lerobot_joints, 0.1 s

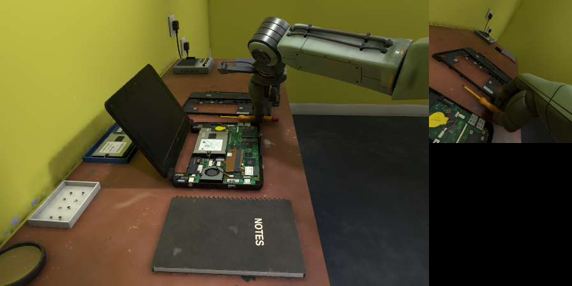R joints -56 6 88 -37 -72 63, 464 367 25, 10 0 -99, 99 -4 10, 10, tips 20 42 148, 31 72 149, 8 71 150, -13 51 68. Torso joints 689. Camera -290 379 359, 86 13 -49, 13 -99 -4
{"j1.pos": -56.1, "j2.pos": 6.4, "j3.pos": 87.9, "j4.pos": -37.3, "j5.pos": -72.5, "j6.pos": 62.9, "grip.pos": 9, "thumb_x.pos": 19.6, "thumb_y.pos": 42.1, "thumb_z.pos": 148.1, "index_x.pos": 30.8, "index_y.pos": 71.9, "index_z.pos": 149.4, "middle_x.pos": 8.0, "middle_y.pos": 71.4, "middle_z.pos": 149.7, "ring_x.pos": -13.2, "ring_y.pos": 50.6, "ring_z.pos": 67.9, "t1.pos": 689.3}

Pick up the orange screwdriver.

{"j1.pos": -53.3, "j2.pos": 2.5, "j3.pos": 92.6, "j4.pos": -36.3, "j5.pos": -71.5, "j6.pos": 60.1, "grip.pos": 0, "thumb_x.pos": 20.2, "thumb_y.pos": 51.9, "thumb_z.pos": 145.5, "index_x.pos": 29.5, "index_y.pos": 68.0, "index_z.pos": 147.8, "middle_x.pos": 8.0, "middle_y.pos": 66.6, "middle_z.pos": 148.2, "ring_x.pos": -14.2, "ring_y.pos": 51.6, "ring_z.pos": 67.2, "t1.pos": 689.3}
